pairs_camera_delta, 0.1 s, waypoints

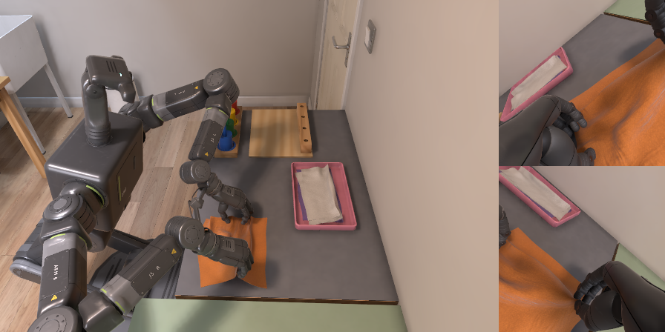R -36 266 948, 5 70 71, 99 -11 3, 0, tips 15 46 121, 21 59 125, 4 57 124, -13 54 122, -27 56 109. L -46 174 1120, 4 76 64, -100 1 5, 34, tips 16 -24 123, 21 -72 125, 4 -75 125, -12 -71 122, -28 -74 109. Base. Camera 891, -4 -74 -67

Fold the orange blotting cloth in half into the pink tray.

R: position x=+0 y=+0 z=+0 rotation rx=-0.1 ry=+0.1 rz=-0.1 thumb thumb_x=+4 thumb_y=+21 thumb_z=-11 index index_x=-2 index_y=-16 index_z=-6 middle middle_x=+0 middle_y=-5 middle_z=-3 ring ring_x=+0 ring_y=+0 ring_z=+0 little little_x=+0 little_y=+1 little_z=+0 | L: position x=+1 y=+1 z=+1 rotation rx=+0.0 ry=+0.0 rz=+0.1 grip=-24 thumb thumb_x=+1 thumb_y=-17 thumb_z=-4 index index_x=+0 index_y=+10 index_z=-2 middle middle_x=+0 middle_y=+5 middle_z=-1 ring ring_x=+0 ring_y=+2 ring_z=+0 little little_x=+0 little_y=+3 little_z=+0 | base forward=+0 left=+0 turn_left=+0.0
